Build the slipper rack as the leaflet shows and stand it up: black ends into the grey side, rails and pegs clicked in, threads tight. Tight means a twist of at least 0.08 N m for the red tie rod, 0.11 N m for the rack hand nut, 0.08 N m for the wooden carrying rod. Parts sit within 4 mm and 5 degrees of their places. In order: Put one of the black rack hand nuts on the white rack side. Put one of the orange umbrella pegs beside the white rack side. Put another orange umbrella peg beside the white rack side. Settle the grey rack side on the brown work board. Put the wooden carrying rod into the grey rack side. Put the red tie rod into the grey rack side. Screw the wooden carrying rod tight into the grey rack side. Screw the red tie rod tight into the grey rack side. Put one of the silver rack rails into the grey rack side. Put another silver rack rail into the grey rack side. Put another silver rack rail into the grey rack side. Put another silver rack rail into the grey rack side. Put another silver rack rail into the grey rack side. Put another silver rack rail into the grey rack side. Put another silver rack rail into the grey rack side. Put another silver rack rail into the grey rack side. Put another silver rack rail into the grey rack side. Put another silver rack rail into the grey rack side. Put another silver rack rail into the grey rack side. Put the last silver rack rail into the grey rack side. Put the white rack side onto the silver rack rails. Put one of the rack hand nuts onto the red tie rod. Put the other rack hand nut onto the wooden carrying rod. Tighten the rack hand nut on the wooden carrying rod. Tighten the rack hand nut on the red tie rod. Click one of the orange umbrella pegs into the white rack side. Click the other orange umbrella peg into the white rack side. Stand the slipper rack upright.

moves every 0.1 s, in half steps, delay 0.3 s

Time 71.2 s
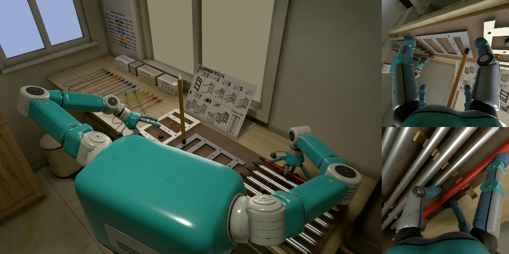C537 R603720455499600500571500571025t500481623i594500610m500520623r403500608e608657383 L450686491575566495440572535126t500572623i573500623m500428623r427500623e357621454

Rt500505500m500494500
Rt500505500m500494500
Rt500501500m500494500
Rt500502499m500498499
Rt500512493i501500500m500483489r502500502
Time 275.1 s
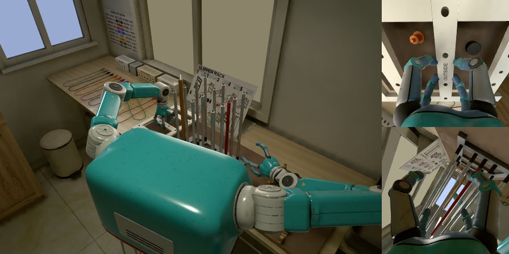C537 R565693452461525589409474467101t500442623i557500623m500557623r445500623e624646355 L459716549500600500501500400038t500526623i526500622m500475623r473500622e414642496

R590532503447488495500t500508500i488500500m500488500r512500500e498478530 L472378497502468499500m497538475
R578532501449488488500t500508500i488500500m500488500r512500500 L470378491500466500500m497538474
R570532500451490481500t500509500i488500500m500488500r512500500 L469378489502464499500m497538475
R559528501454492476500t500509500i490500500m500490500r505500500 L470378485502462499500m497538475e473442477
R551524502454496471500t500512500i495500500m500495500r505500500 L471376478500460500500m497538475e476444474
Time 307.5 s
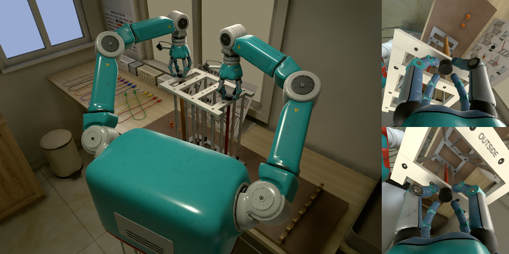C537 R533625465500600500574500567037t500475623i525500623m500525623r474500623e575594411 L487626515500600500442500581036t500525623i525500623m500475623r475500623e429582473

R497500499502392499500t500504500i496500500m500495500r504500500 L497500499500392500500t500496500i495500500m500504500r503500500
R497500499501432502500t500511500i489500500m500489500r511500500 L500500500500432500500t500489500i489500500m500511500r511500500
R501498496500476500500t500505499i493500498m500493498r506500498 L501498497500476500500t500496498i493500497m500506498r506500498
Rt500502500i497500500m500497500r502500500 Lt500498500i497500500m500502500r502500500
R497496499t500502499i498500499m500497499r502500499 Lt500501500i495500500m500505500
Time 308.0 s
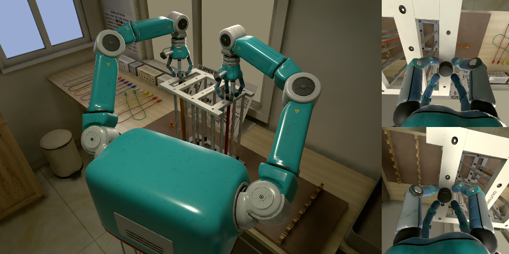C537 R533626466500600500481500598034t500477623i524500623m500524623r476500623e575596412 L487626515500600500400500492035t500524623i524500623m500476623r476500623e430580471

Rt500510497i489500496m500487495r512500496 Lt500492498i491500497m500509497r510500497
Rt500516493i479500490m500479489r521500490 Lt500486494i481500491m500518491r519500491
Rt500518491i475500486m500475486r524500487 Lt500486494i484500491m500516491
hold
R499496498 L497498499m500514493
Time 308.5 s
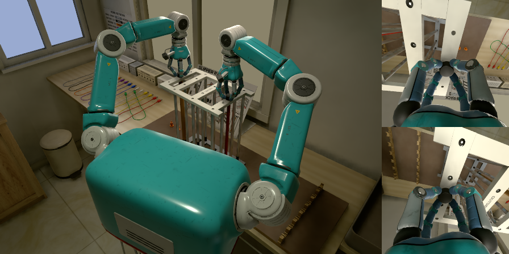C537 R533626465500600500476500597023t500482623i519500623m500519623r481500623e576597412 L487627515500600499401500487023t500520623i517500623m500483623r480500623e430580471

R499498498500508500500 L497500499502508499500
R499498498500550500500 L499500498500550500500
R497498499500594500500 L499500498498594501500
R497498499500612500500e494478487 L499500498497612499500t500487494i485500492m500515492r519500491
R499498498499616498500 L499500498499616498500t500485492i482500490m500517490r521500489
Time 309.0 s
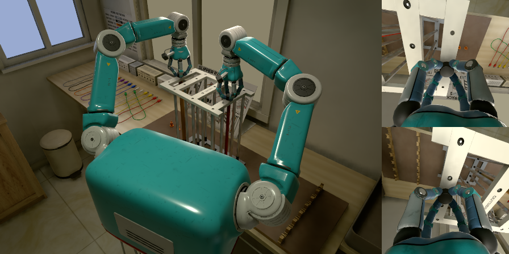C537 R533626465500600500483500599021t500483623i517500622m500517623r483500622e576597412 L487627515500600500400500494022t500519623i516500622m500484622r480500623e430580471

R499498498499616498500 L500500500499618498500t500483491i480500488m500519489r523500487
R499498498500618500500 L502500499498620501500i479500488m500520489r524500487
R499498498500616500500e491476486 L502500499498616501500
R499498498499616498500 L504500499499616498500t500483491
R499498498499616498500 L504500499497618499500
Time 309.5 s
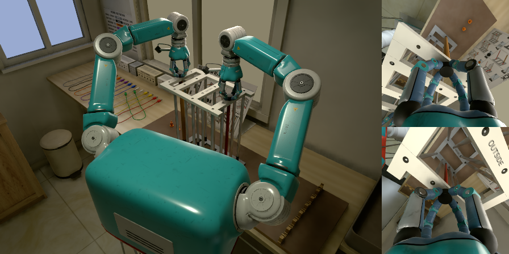C537 R533626465500600500579500562020t500483623i517500622m500517623r483500622e574592409 L487627515500600500447500585021t500519623i516500622m500484622r481500622e427585476

R499498498500616500500 L503500497498620501500e499514511
R499498498500616500500e482476485 L505500496498618501500
R499498498499618498500 L504500494497618499500
R499498498499616498500 L504500494497618499500
R499498498500616500500 L506500494498618501500
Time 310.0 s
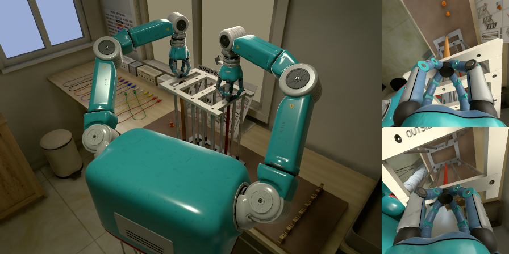C537 R533627465500600500590500457020t500483623i517500622m500517623r483500622e571586406 L487627515499600500553500585021t500519623i516500622m500484622r481500622e426589479

R499498498502618499500e476474485 L506500492498618501500
R499498498499618498500 L506500492498620501500
R499498496499616498500 L503500490498620501500e501512508
R499498498499614498500 L503500490496618501500e502510506
R499498496499616498500 L503500490496618501500
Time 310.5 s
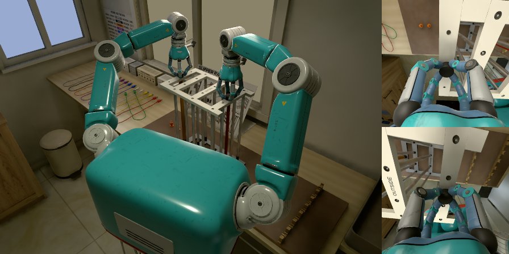C537 R533627465500600500501500400020t500483623i517500622m500517623r483500622e566580402 L487627516500600501600500491021t500519623i516500622m500484622r481500622e425594483

R499498496502616499500 L503500490498618501500
R499498498502616499500e464482487 L503500490498618501500
R499498498499618498500e470488493 L501500491498620501500e502508506
R499498498499618498500e485496499 L500500494498620501500e500498500
R499498498500610500500e493498498 L500500494498610501500
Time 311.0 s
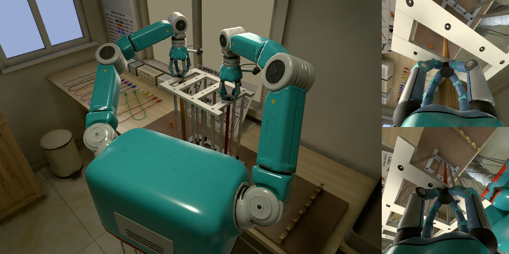C537 R533627465500600500411500454020t500483623i517500622m500517623r483500622e559574398 L487627515500600500536500407021t500518622i515500622m500484622r480500622e425597485

R499498498500568500500 L500500494498568501500
R499498498500524500500 L499500496500524500500
L499500496500504500500i480501488m499520488
R499498498
Rt500512494i482500491m500482491r517500491 L499498496t500487494i485501492m499515492r519501491
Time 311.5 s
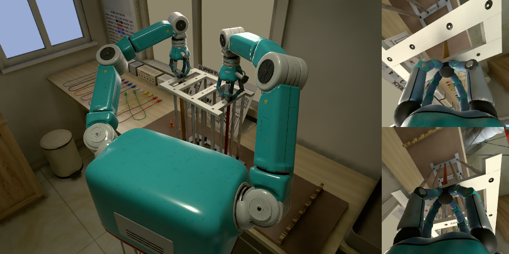C537 R533627465500600500407500538020t500483623i517500622m500517623r483500622e554573397 L487627515500600500453500412021t500519622i515500622m500484622r480500622e425598486

R499494498t500504498i494500497m500494497r506500497 L499496496t500495498i495500498m500505498r507500498
R499492498500492500500t500499500i501500500m500501500r499500500e515506506 L499494496500492500500t500501500i501500500m500499500r499500500
R497492499500450500500t500498500i502500500m500502500r498500500e533514510 L499492496500450500500t500502500i502500500m500498500r498500500
R499490498500406500500t500497500i502500500m500503500r497500500 L501492496501406502500t500503500i503500500m500497500r497500500
R499490496501388502500t500497500i503500500m500503500r496500500 L501492496503388501500t500504500i504500500m500497500r497500500
R499494496501384502500t500494499i505500499m500506499r494500500 L499492496502384499500t500504500i507500501m500494500r496500500e498482488
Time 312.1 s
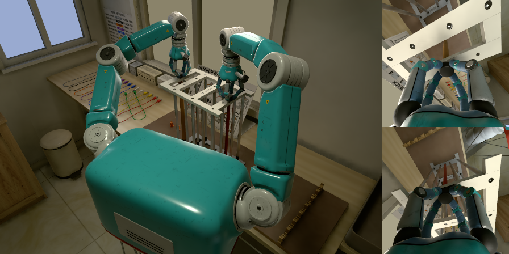C537 R533626465500600500405500530024t500481623i519500623m500519623r481500623e555573397 L487627515500600500459500409024t500520623i517500623m500482623r479500623e425598486

R499496498501384502500t500495500i505500500m500505500 L497494497502382499500m500493500e498482488
R499498498500384500500 L497496499502382499500t500502500i505500500m500494500r499500500
R497498499500382500500e521518512 L499498498502382499500i503500500m500497500
R497496499501384502500e515512507 L499498498502384499500m500500501
R499496496501384502500 L499496498503384501500m500501500
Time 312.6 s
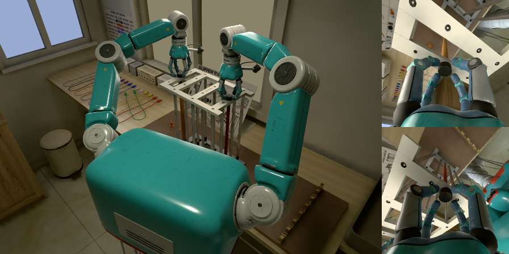C537 R533625465500600500427500431036t500475623i524500623m500525623r475500623e564578401 L487626515500600500560500420036t500525623i523500623m500475623r474500623e426594483

R499498496501384502500 L499496496501384502500e504484488
R499498498500384500500 L499498498502384499500
R499498498500382500500 L499498498502382499500
R497498499501384502500 L497496499502384499500e504484486
R499498498501382502500 L499496498502382499500
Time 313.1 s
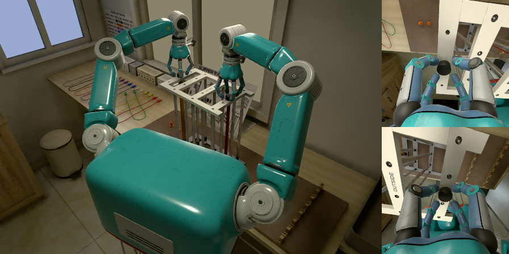C537 R533625465500600500529500404038t500475623i525500623m500526623r474500623e569583404 L487626515500600500598500519038t500526623i525500623m500474623r474500623e426590481

R499498498501384502500e510518511 L499496496503382501500
R497498499501384502500 L499498498501384502500
R497498497501382502500 L499498498500384500500
R501498497500384500500 L499496498502384499500e507482483
R499496498502382499500 L499496498503382501500
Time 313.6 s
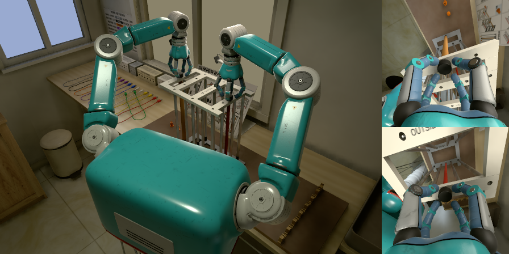C537 R533625465500600500599500484038t500475623i525500623m500526623r474500623e573589408 L487626515500600500526500596038t500526623i525500623m500474623r474500623e427586477

R499496496503382501500e504512507 L499496496503382501500
R499500498501384502500e502502499 L497498499502384499500
R497500499501384502500e500498500 L497500499502384499500e504492492
R497500499500384500500 L499500498502382499500
R499502498500392500500t500504500i496500500m500496500r503500500 L499502498500392500500t500496500i496500500m500504500r504500500
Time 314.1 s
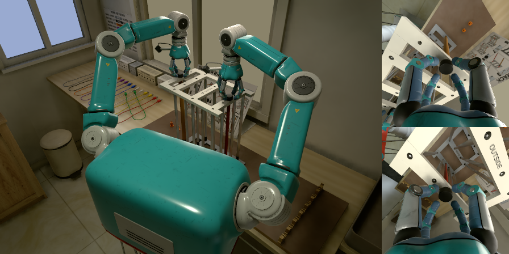C537 R533625465500600500558500582038t500475623i525500623m500526623r474500623e575595411 L487626515500600500425500567038t500526623i525500623m500474623r474500623e429582473

R499500498500432500500t500511500i489500500m500489500r511500500 L499500498500434500500t500489500i489500500m500512500r511500500
Rm500489500 Lt500496499i494500498m500507498r507500498
Rt500502499i496500499m500496499r503500499 L497496497500496500500t500499500i498500500m500502500r503500500
Rt500507496i489500494m500489494r509500495 Lt500499499i497500500m500503500r502500499
Rt500513492i482500489m500481489r517500490 Lt500491497i490500496m500510496r512500495
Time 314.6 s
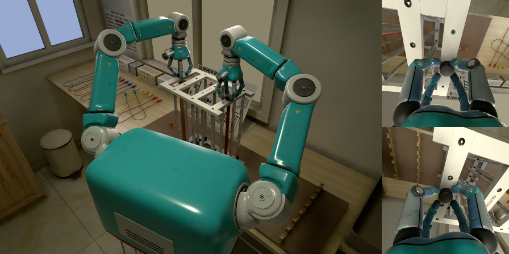C537 R534626465500600500476500597027t500480623i521500623m500521623r479500623e576597413 L487627515500600500401500487028t500521624i520500623m500479623r479500624e431579470

Rt500512495i484500492m500484492r515500493 Lt500486494i482500492m500518492r519500491
Rt500511495 Lt500488495i486500493m500514493r517500492
Rm500486493 Lt500487494i485500492m500515492r518500491
R499496496 L499496496
R499498496501508502500 L499500496500508500500
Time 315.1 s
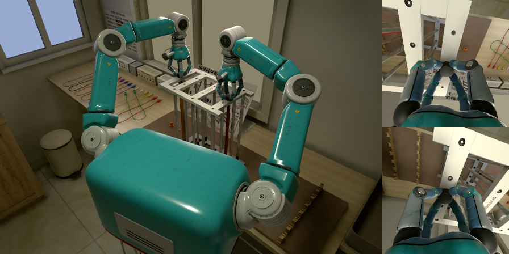C537 R533627465501600500476501597022t500482622i518500622m500517622r482500622e576597413 L487627515500600499401500487021t500519623i516500622m500484622r482500623e431579470

R499498498500548500500 L499500498500550500500
R499498498499592498500e494480489 L499498498500594500500
R499498498499614498500 L499498498498614501500t500486493i483500491m500516491r520500490
R499498498500618500500t500511494i485499492m500485492r514499493 L501500497498618501500t500488495i486500493m500514493r517500492
R499498498500616500500t500513494i483499491m500482491r517499492 L501498497497616499500t500486493i483500491m500516491r520500490
R499498498499618498500t500514492i480499489m500480489r519499490e490476484 L501498497497616499500t500485493i481500490m500518490r521500489
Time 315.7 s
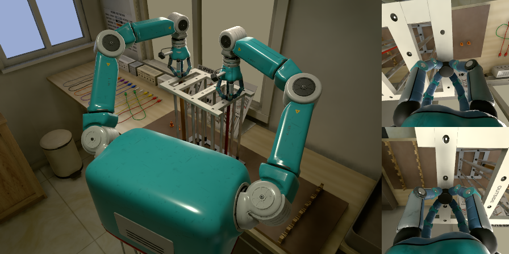C537 R533627465500600500512500599021t500483622i517500622m500517622r482500622e575595411 L487627515500600500403500523021t500519623i516500622m500484622r482500623e429581472

R499498498499616498500t500515492m500479488r520499489 L502500499499616498500t500483491i479500488m500521488r523500487
R499496498500616500500i480499489r520499489 L501498497499618498500e496512512
R499496498500616500500i480499489r520499489 L503498497498616501500
R499496498499618498500e484474484 L503498497498618501500
R499496498499616498500 L503498497497618499500
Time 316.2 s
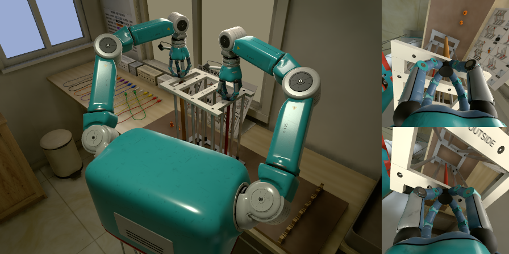C537 R533627465500600500595500532020t500483622i517500622m500517622r483500622e573589408 L487627515500600500478500598020t500518623i516500622m500484622r483500622e426586477

R499496498499616498500 L502498495497618499500
R501496497500616500500 L504498494498618501500
R499496498501618497500e477476482 L504498494498618501500
R499496496501616497500 L504498494497616499500
R499496496499616498500 L504498494497616499500e498512507
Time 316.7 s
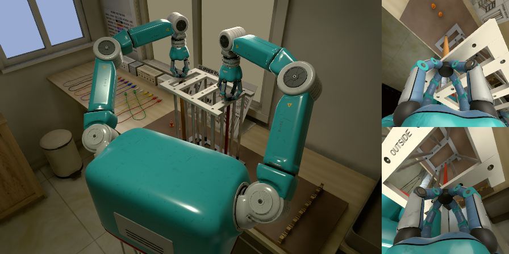C537 R533627465500600500571500430020t500483622i517500622m500517622r483500622e570583404 L487627515500600500578500563020t500518622i516500622m500484622r483500622e425590480

R499496498500616500500 L504498492498616501500
R499496498500618500500e468478486 L504498492500618500500
R499496496500616500500 L504498492497618499500
R499496496499616498500 L502498493498620501500
R499496498499616498500 L504498492498618501500
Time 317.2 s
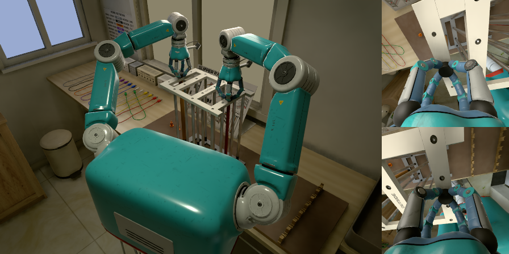C537 R533627466500600500468500405020t500483622i517500622m500517622r483500622e563578400 L487627515500600500591500459020t500518622i516500622m500484622r483500622e425594483

R499496496501616497500e475490494 L502498493498616501500e502510506
R499496496501616497500e485494494 L502498493498618501500
R499496498500610500500e491498499 L502498493498612501500e499498498
R499496498500568500500i480499489r519499489 L500498494498568501500
R499496496500522500500i480499488r519499489 L500498494500522500500
